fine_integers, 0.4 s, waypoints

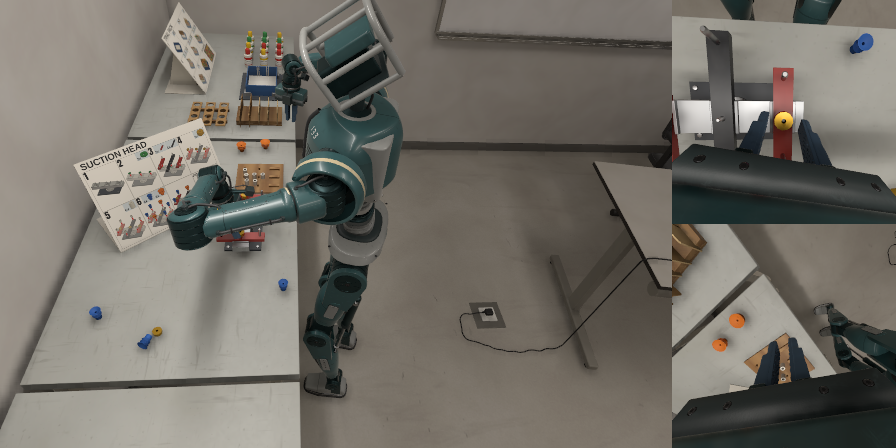R 321 -410 1044, 1 1 -100, -99 13 -1, 14. L 338 114 957, -28 -2 -96, -8 100 0, 42. Base. Camera -84 974 1970, 9 -69 -72, -97 -21 7
32143,-40972,104425,-20619,23549,7,1405,33770,11408,95710,1146,-28499,113,4217,0,0,0

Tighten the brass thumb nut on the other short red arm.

32095,-41073,104345,-20526,23603,-2,1405,33574,11365,96310,11317,-28442,523,4217,-3,9,2
